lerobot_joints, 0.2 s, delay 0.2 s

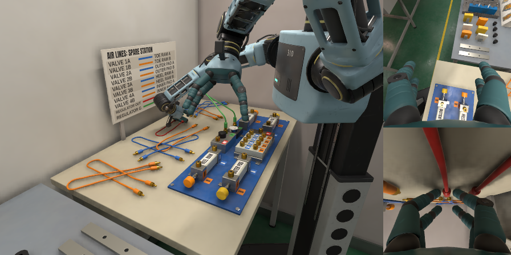R joints 73 40 -109 58 -116 100 -124, 451 -487 27, -41 -67 -62, 86 -52 0, 20, tips 19 -19 131, 19 18 131, -19 18 131, -19 -18 131. L joints 143 29 -117 131 -70 102 64, 346 202 315, 22 60 -77, 94 -35 0, 112, tips 19 66 131, 19 -66 131, -19 -66 131, -19 66 131. Torso joints 771. Base. Camera 398 711 495, 1 -92 -40, -100 0 -2
{"right_j1.pos": 73.1, "right_j2.pos": 40.1, "right_j3.pos": -109.3, "right_j4.pos": 57.6, "right_j5.pos": -116.2, "right_j6.pos": 100.2, "right_j7.pos": -124.0, "right_grip.pos": 18, "right_thumb_x.pos": 18.6, "right_thumb_y.pos": -18.6, "right_thumb_z.pos": 131.0, "right_index_x.pos": 18.6, "right_index_y.pos": 17.8, "right_index_z.pos": 130.7, "right_middle_x.pos": -18.6, "right_middle_y.pos": 17.9, "right_middle_z.pos": 130.6, "right_ring_x.pos": -18.6, "right_ring_y.pos": -18.3, "right_ring_z.pos": 130.7, "left_j1.pos": 142.8, "left_j2.pos": 29.4, "left_j3.pos": -117.3, "left_j4.pos": 131.3, "left_j5.pos": -69.9, "left_j6.pos": 101.9, "left_j7.pos": 64.0, "left_grip.pos": 100, "left_thumb_x.pos": 18.6, "left_thumb_y.pos": 66.1, "left_thumb_z.pos": 131.1, "left_index_x.pos": 18.6, "left_index_y.pos": -66.1, "left_index_z.pos": 131.0, "left_middle_x.pos": -18.6, "left_middle_y.pos": -66.1, "left_middle_z.pos": 131.0, "left_ring_x.pos": -18.6, "left_ring_y.pos": 66.1, "left_ring_z.pos": 131.0, "t1.pos": 771.1, "forward.pos": 0.0, "left.pos": 0.0, "turn_left.pos": 0.0}

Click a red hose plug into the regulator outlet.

{"right_j1.pos": 72.5, "right_j2.pos": 39.4, "right_j3.pos": -109.3, "right_j4.pos": 56.2, "right_j5.pos": -116.2, "right_j6.pos": 99.3, "right_j7.pos": -124.3, "right_grip.pos": 1, "right_thumb_x.pos": 18.6, "right_thumb_y.pos": -13.6, "right_thumb_z.pos": 131.0, "right_index_x.pos": 18.6, "right_index_y.pos": 13.9, "right_index_z.pos": 130.7, "right_middle_x.pos": -18.6, "right_middle_y.pos": 13.9, "right_middle_z.pos": 130.6, "right_ring_x.pos": -18.6, "right_ring_y.pos": -14.3, "right_ring_z.pos": 130.7, "left_j1.pos": 142.6, "left_j2.pos": 29.2, "left_j3.pos": -117.3, "left_j4.pos": 131.0, "left_j5.pos": -69.9, "left_j6.pos": 101.9, "left_j7.pos": 63.9, "left_grip.pos": 100, "left_thumb_x.pos": 18.6, "left_thumb_y.pos": 66.1, "left_thumb_z.pos": 131.0, "left_index_x.pos": 18.6, "left_index_y.pos": -66.1, "left_index_z.pos": 131.0, "left_middle_x.pos": -18.6, "left_middle_y.pos": -66.1, "left_middle_z.pos": 131.0, "left_ring_x.pos": -18.6, "left_ring_y.pos": 66.1, "left_ring_z.pos": 131.0, "t1.pos": 770.8, "forward.pos": 0.2, "left.pos": -0.1, "turn_left.pos": 0.0}
